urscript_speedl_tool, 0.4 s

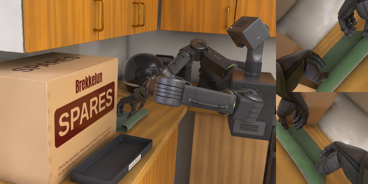R 12 458 1526, -20 98 2, -98 -20 9, 20, tips 13 23 104, 18 56 105, 4 56 105, -10 56 102, -23 57 91. L -37 459 1388, -19 98 7, 88 20 -44, 20, tips 13 -23 104, 18 -56 105, 4 -55 106, -10 -56 102, -23 -58 92. Base. Camera 515, 1 25 97, 100 -4 0

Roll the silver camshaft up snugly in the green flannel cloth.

speedl(in_tool([0.035, -0.043, -0.036, -0.53, 0.03, -0.11]), a=5) # right
rq_move(192) # right
set_thumb([0.000, 0.000, 0.000]) # right
set_index([0.000, 0.000, 0.000]) # right
set_middle([0.000, 0.000, 0.000]) # right
set_ring([0.000, 0.000, 0.000]) # right
set_little([0.000, 0.000, 0.000]) # right
speedl(in_tool([0.018, 0.048, -0.040, 0.54, -0.05, -0.23]), a=5) # left
rq_move(191) # left
set_thumb([0.000, 0.000, 0.000]) # left
set_index([0.000, 0.000, 0.000]) # left
set_middle([0.000, 0.000, 0.000]) # left
set_ring([0.000, 0.000, 0.000]) # left
set_little([0.000, 0.000, 0.000]) # left
set_base([0.000, 0.000, 0.000])
